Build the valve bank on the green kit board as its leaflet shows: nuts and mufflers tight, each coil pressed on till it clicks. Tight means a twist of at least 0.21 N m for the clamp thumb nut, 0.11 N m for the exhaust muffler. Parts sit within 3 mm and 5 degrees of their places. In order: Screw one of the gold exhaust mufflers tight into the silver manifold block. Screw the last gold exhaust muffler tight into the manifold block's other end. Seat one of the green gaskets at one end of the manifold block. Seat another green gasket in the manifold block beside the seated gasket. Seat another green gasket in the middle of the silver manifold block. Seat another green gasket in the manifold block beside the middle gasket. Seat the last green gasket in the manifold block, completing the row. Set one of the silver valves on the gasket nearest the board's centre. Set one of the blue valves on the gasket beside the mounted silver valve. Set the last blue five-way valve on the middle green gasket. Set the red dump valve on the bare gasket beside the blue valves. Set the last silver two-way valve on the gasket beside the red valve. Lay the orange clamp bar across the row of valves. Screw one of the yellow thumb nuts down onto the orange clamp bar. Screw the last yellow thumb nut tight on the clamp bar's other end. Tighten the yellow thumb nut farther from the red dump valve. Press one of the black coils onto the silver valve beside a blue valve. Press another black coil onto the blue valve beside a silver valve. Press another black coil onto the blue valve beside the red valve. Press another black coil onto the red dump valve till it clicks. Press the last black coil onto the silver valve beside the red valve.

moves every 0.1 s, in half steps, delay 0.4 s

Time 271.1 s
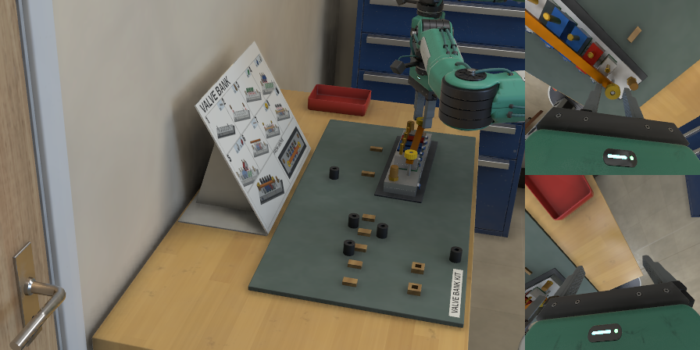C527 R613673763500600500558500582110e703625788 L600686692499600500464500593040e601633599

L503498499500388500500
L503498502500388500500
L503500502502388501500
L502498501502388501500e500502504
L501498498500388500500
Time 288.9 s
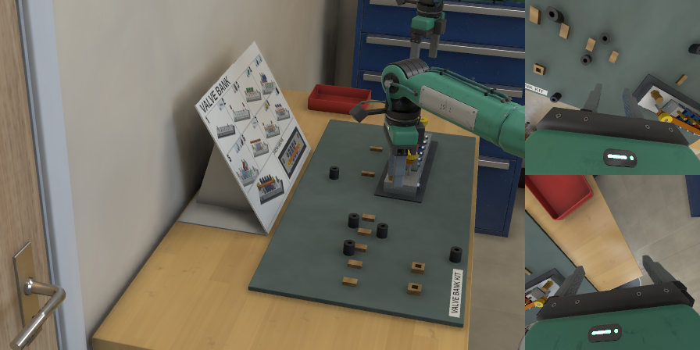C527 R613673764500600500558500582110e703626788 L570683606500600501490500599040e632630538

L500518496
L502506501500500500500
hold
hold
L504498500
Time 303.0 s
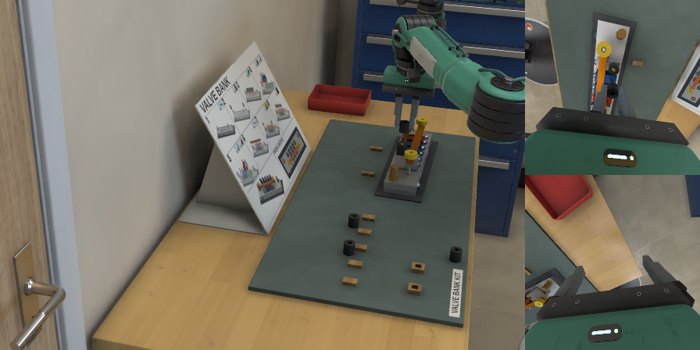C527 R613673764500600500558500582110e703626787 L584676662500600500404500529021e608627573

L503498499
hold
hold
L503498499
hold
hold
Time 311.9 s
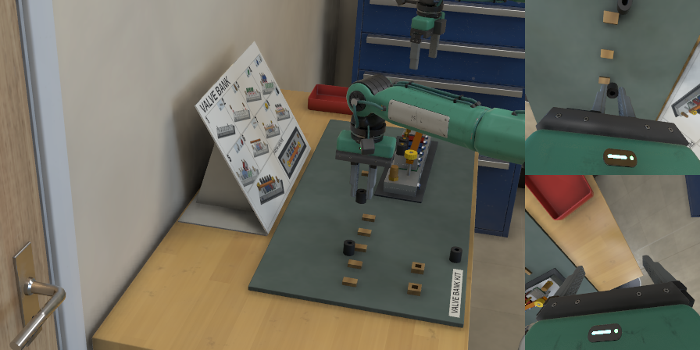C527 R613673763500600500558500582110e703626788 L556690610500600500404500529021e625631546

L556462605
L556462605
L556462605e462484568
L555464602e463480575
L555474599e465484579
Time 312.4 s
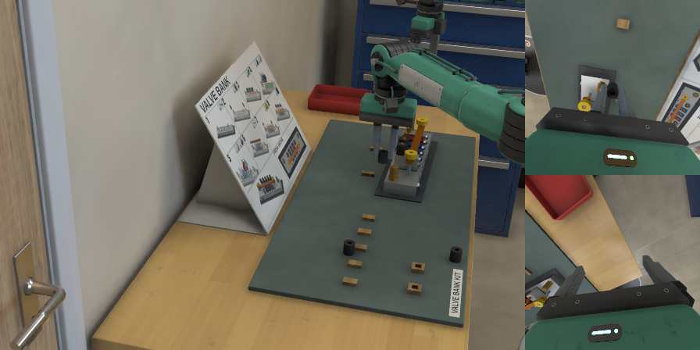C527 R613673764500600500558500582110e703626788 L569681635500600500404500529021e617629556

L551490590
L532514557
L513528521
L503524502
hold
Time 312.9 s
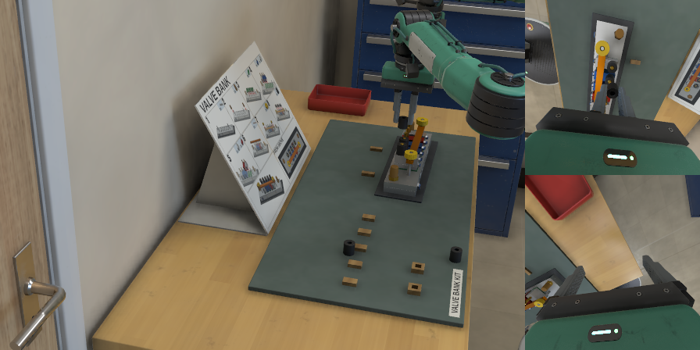C527 R613673764500600500558500582110e703626787 L584672665500600500404500529021e608625573

hold
hold
hold
hold
hold
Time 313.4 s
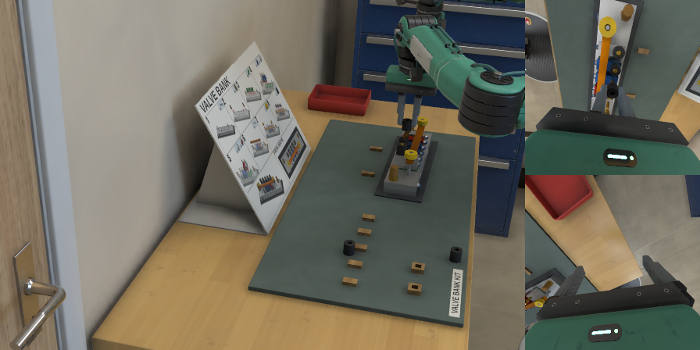C527 R613673763500600500558500582110e703626787 L586677670500600500404500529021e605626579

L503498499
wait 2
L503500499
L503504499
L503508499
L502510501
L502512501
L503514502
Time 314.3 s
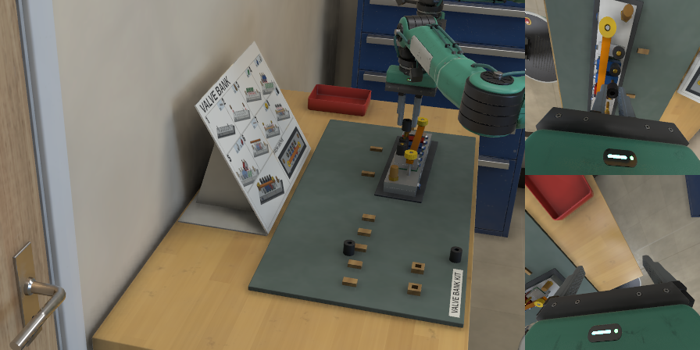C527 R613673764500600500558500582110e703626787 L586677670500600500404500529021e606626579

L503518499
L503518499
L503522499
L503524499
L502516501
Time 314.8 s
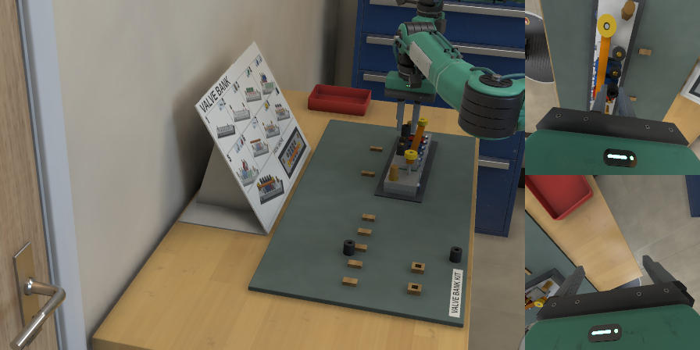C527 R613673764500600500558500582110e703626787 L586681670500600500404500529021e605628579

hold
L503506499
L503502499
hold
hold
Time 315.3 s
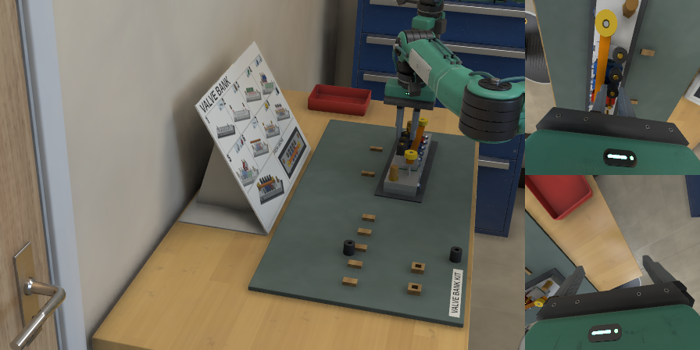C527 R613672763500600500558500582110e703626787 L586685670500600500404500529021e605630579

L503502499500500500515
hold
hold
hold
L504494500
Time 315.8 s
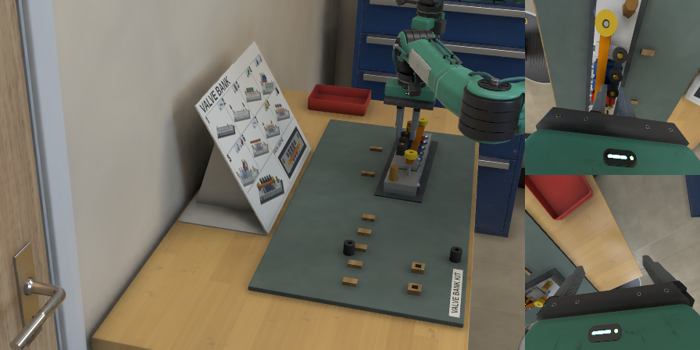C527 R613673763500600500558500582110e703626787 L586685670500600500404500529021e605630579

L503480502
L503460499
L503434486e503472495
L506418464
L509444430
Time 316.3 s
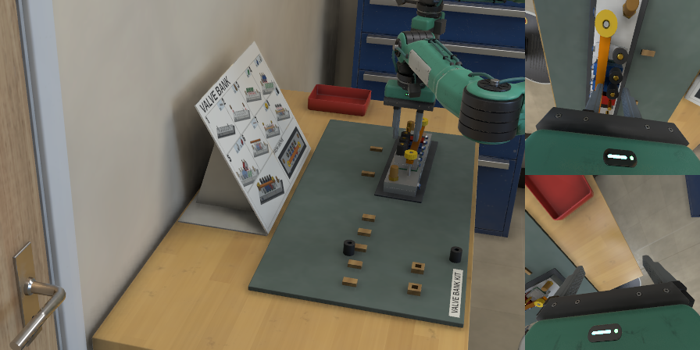C527 R613673763500600500558500582110e703626787 L586686670500600500404500529036e606630579

L514488398
L513516382
L514524380
L515524383
L517524383
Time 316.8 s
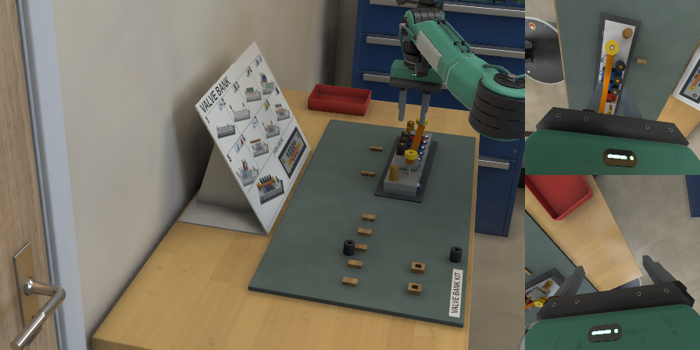C527 R613673764500600500558500582110e703626787 L587671659500600501404500529036e608625572

L514524384
L513524382
L513524382
L515524383
Re495502497 L514524384e589508442
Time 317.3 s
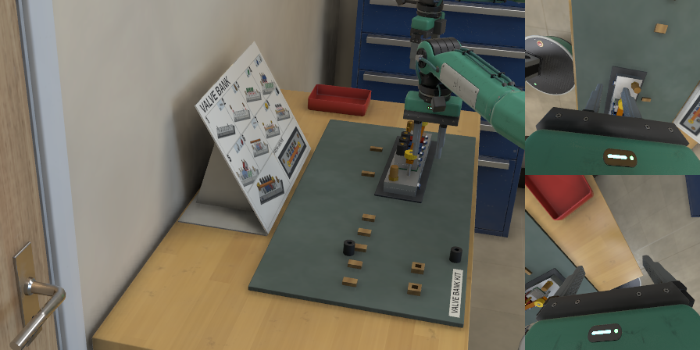C527 R613673764500600500558500582110e703626788 L591678627500600501404500529036e626629545

L514524384
L514524384
L513524386
L511522406
L509522430
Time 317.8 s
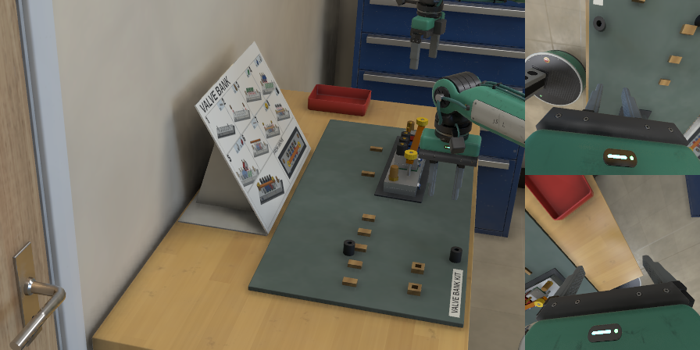C527 R613673764500600500558500582110e703626787 L594685596500600501404500529036e651630525

L505520462
L503514486e504506497
L504508497
hold
hold
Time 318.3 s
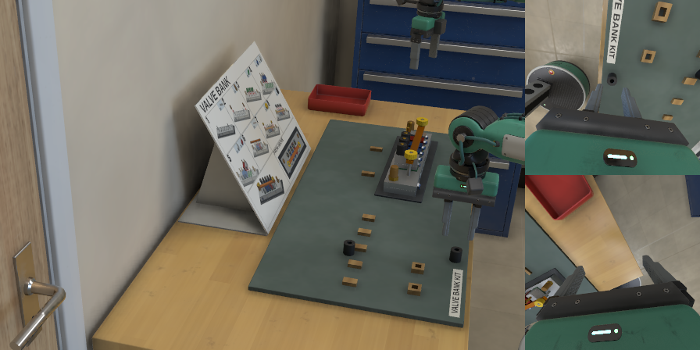C527 R613673764500600500558500582110e703626787 L597692571500600501404500529036e671630516

hold
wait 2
L501504503
L501510503
L502520501
L502528501
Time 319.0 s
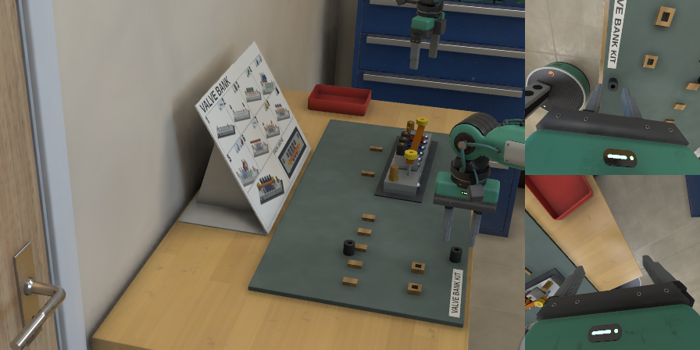C527 R613673763500600500558500582110e703626787 L597694570500600500404500529036e672631516

L503524499
L503514499
L503506502
hold
hold
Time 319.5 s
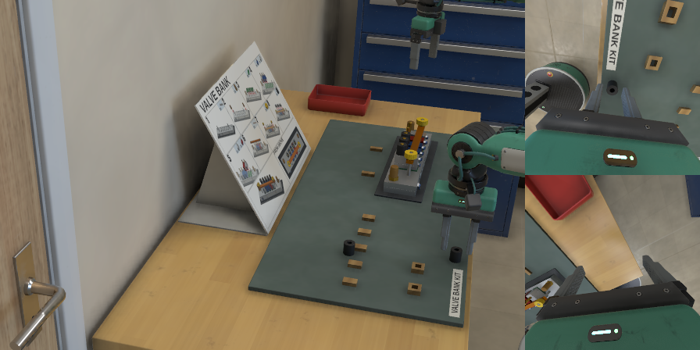C527 R613673764500600500558500582110e703626787 L597699570500600500404500529036e671630516

L503498499
hold
hold
L502496501500500500464
hold
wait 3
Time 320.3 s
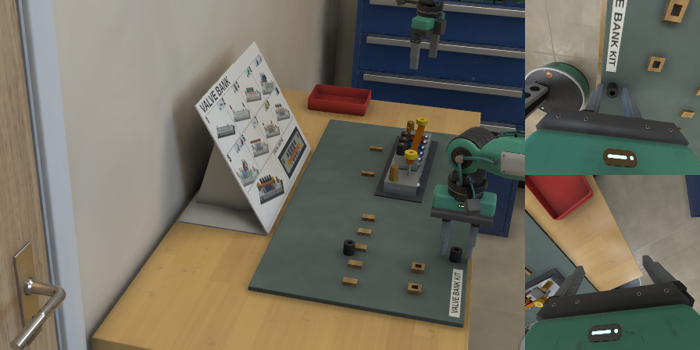C527 R613673764500600500558500582110e703626787 L597701570500600500404500529036e671630516

L503490499
L503480499
L503464499
L502456501e501506498
L502468501e498506499
Le496502500
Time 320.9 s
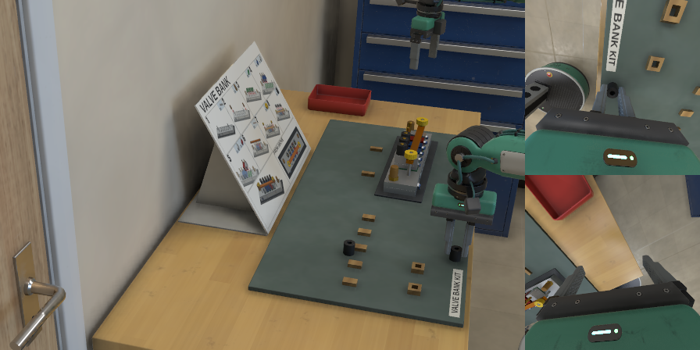C527 R613673763500600500558500582110e703626787 L597700570500600500404500529021e671630516

hold
hold
L502484513
L501472531
L500468566
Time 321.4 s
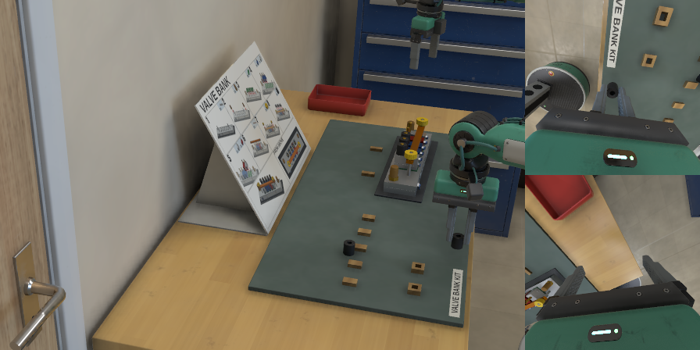C527 R613673764500600500558500582110e703626787 L597693570500600500404500529021e672631516

L495470600
L493472620
L493472624
L495474623
L495474623
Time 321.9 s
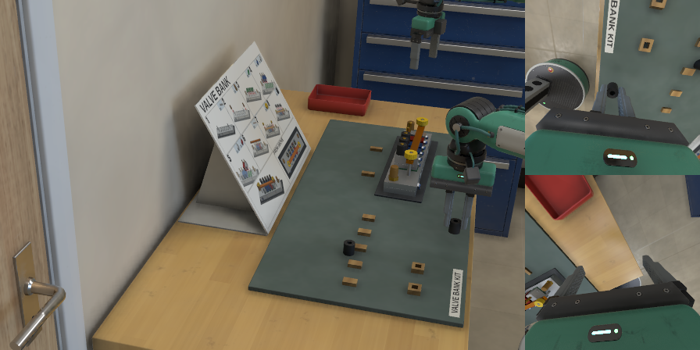C527 R613672763500600500558500582110e703626787 L596688580500600500404500529021e667630517

L495472623
L495472623e404490582
Re497496496 L495474623e406484590
L495474623e413486598
L494474622e420488602
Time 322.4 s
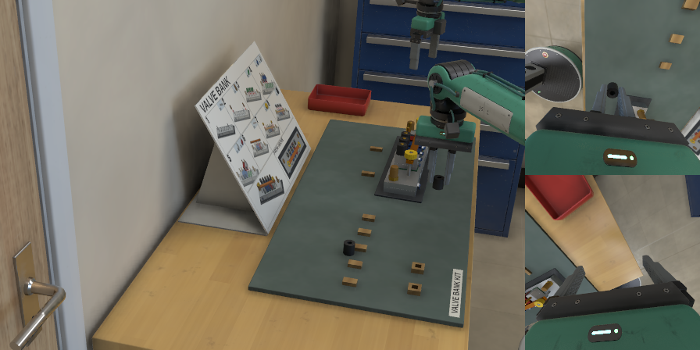C527 R613673763500600500558500582110e703626787 L593682613500600500404500529021e642630531

L493472624
L493472624
L495474623
L495486619
L496500605e464494601
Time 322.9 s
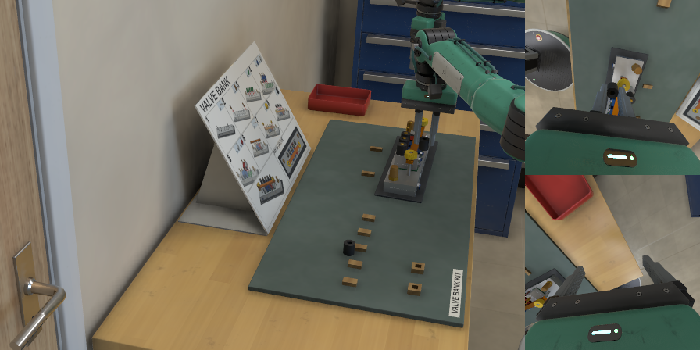C527 R613673764500600500558500582110e703626787 L591675646500600500404500529021e618627554

L498518565e480498564
L500530525
L502524501
L504510497
hold
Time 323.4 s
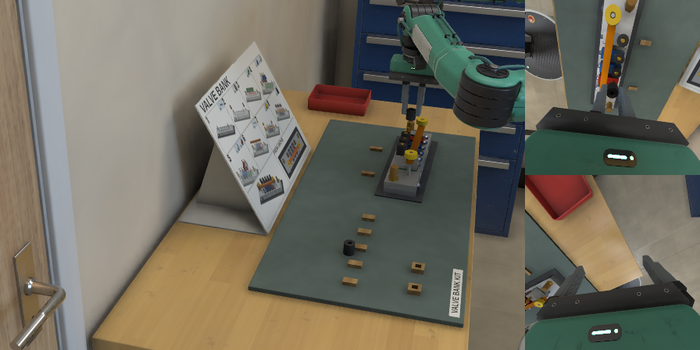C527 R613673764500600500558500582110e703625787 L589672677501600500404501529021e604625583

hold
hold
hold
hold
hold
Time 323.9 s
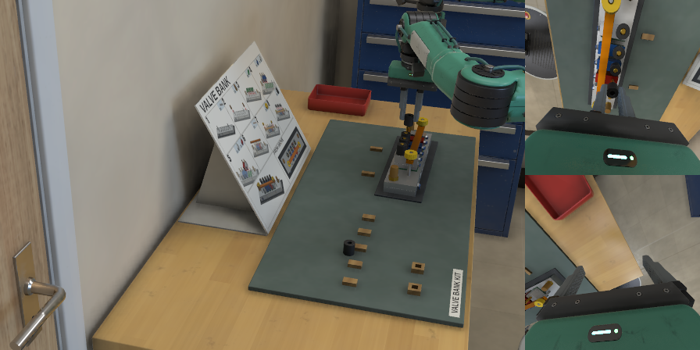C527 R613673763500600500558500582110e703625788 L589677678500600501404500529021e603626586

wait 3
L502500501499500502500
L502502501
L503506499
L504508500
L504512500
L502516501
L502518501
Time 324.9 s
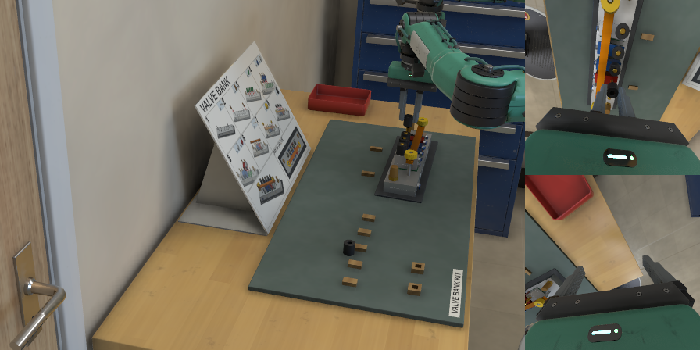C527 R613673764500600500558500582110e703625787 L588678678500600500404500529021e603626586

L503518499
L503522499
L503524499
L502514501
hold
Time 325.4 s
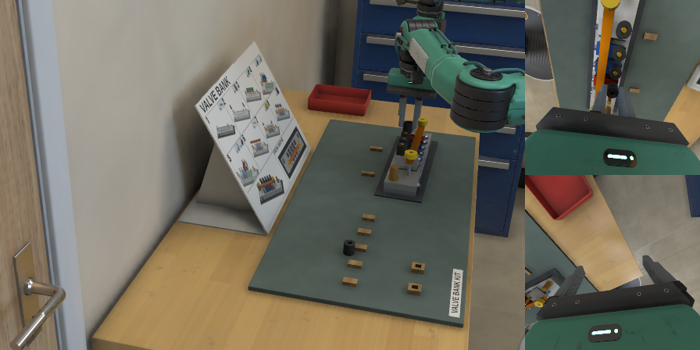C527 R613673764500600500558500582110e703625787 L589682678500600500404500529021e603628586

L502504501
L503500499
hold
hold
hold
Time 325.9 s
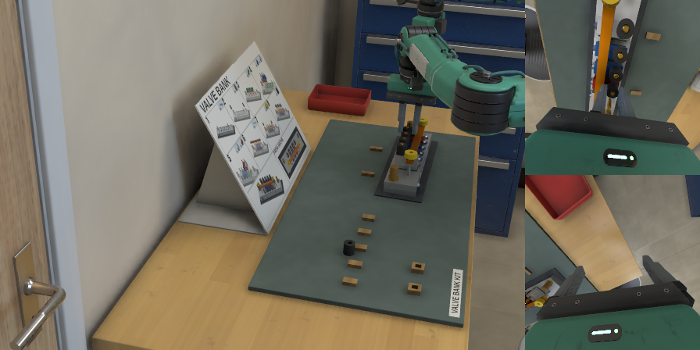C527 R613672763500600500558500582110e703625787 L589685678500600500404499529020e603629586

L502500501499500502516
hold
hold
L503496499500500500500
L503486499
L503468499
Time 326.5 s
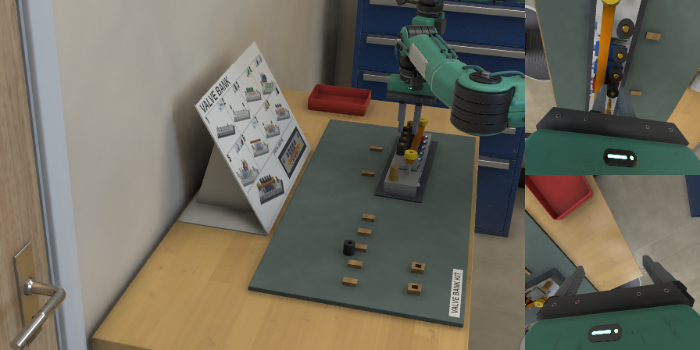C527 R613673764500600500558500582110e703626787 L589685678499600500404499529021e603629586

L495454481
L480446445
L466460413e523486435
L457488392e530498421
L455510383e537510413
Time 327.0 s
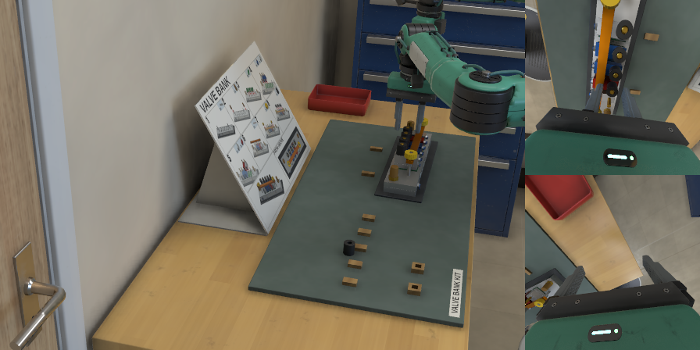C527 R613673763500600500558500582110e703625787 L588683678499600500404499529036e603628586

Re497506498 L453516382e542510420
L453516382e542510425
L453514382e541512436
L453514382e543506439
L453516382e539508446
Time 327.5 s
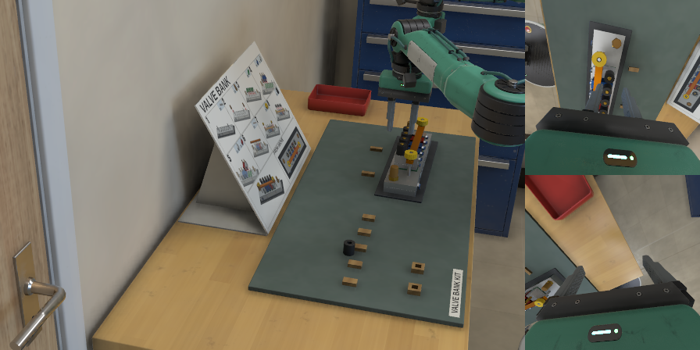C527 R613672763500600500558500582110e703625788 L579676655499600500404499529036e610627567

L453514382500500500500e537506454
L453514382e533504461
L453516382e531504469
L453514382e525504475
L452514384e520502481
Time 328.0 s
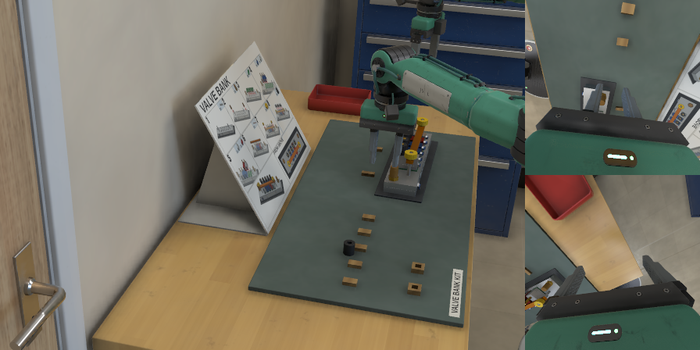C527 R613673763500600500558500582110e703626788 L566681623500600500404500529036e622629549

L452514384
L460520400
L472528427
L486530460
L495522484
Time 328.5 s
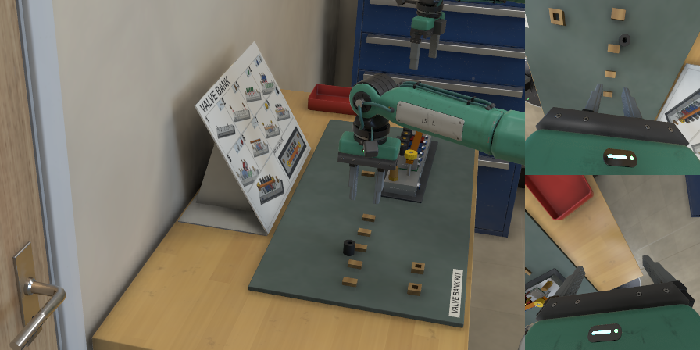C527 R613673763500600500558500582110e703626788 L555685594500600500404500529036e631630539

L501512498
hold
hold
hold
hold
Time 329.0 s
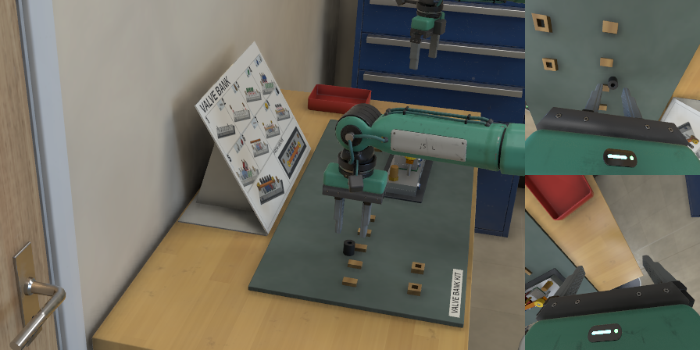C527 R613673763500600500558500582110e703626788 L547693574500600500404500529036e632631538

hold
L502504501
L502510501
L502520501
L503528499
L504524500
L503514502
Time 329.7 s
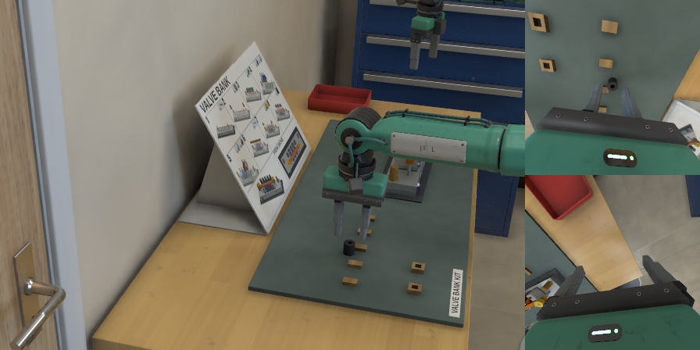C527 R613673764500600500558500582110e703626788 L547695574500600500404500529036e632631538

L502504501
L502500501
hold
hold
hold
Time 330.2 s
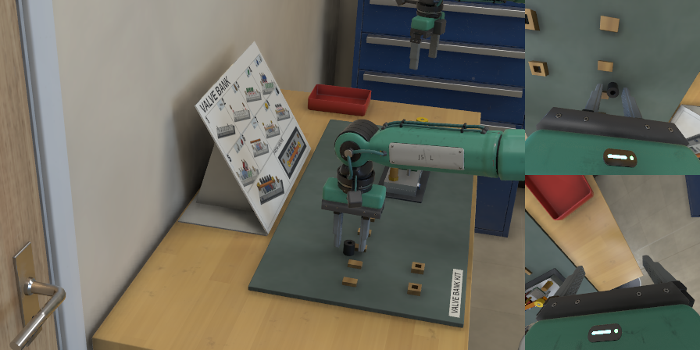C527 R613673763500600500558500582110e703626788 L547700574500600500404500529036e632632539

L503496499500500500464
hold
hold
hold
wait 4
L502492501
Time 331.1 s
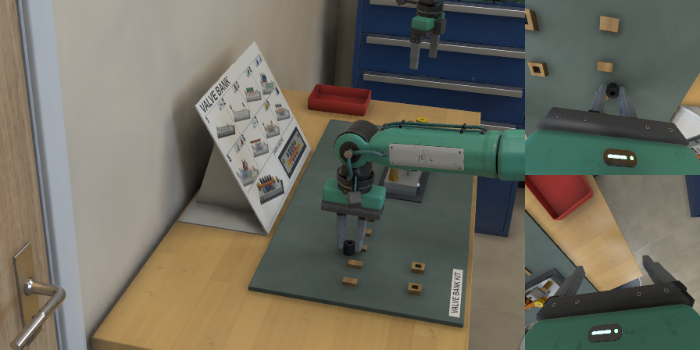C527 R613673764500600500558500582110e703626788 L547701574500600500404500529021e632632539

L502484501
L502472501
L504458500
L504460500
hold
L502492501
hold
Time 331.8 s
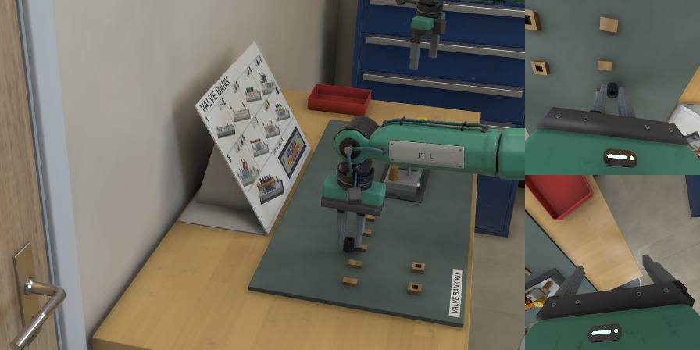C527 R613673763500600500558500582110e703626788 L546699574500600500404500529020e632631539

hold
L508486511
L515474527
L528468561
L540470593
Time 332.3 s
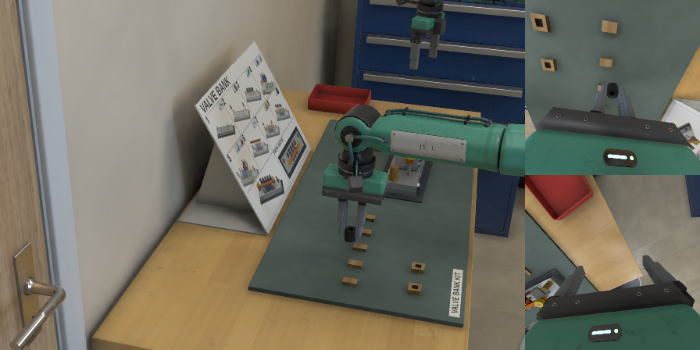C527 R613673764500600500558500582110e703626788 L547693574500600500404500529020e632631538

L548472611
Re497502494 L550476615e475494525
L551476613e470492529
L549474612e466494536
L549476612e462496543
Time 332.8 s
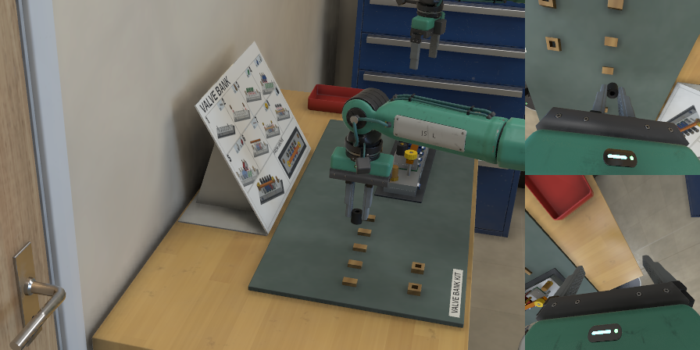C527 R613673763500600500558500582110e703626788 L551688586500600500404500529020e632631539

L549476614e458494550
L549476614
L549474614
L549474612
L551476613
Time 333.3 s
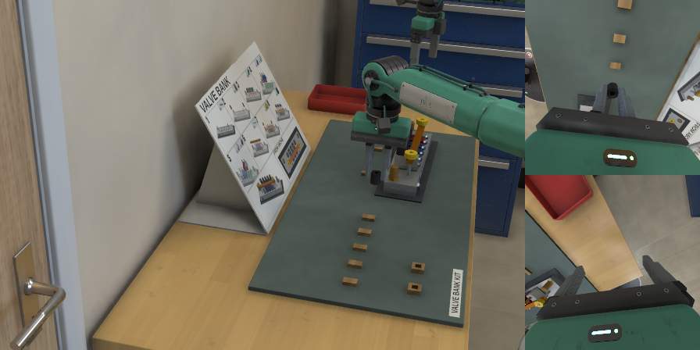C527 R613673763500600500558500582110e703626788 L564682617500600500404500529020e624629546

L549476614e455488580
L549476614e457480588
L549476612
L549478612
L547486609
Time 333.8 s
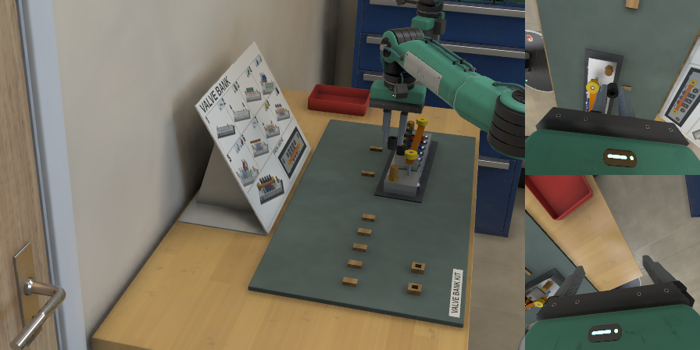C527 R613673764500600500558500582110e703626788 L574677644500600500404500529020e613628562

L544502598
L528522561
L512532523e494510527
L504524500e499504506
L502508497
